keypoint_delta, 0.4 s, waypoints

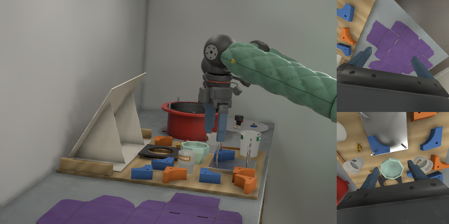R 169 428 1835, 1 100 0, -18 0 -98, 79. L 143 343 1425, 0 100 0, 19 0 -98, 110. Base. Camera 576, 1 21 98, 100 -7 0

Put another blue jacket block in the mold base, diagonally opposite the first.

R398513450496500501497499501 L501499500500501500500500500 B500500500
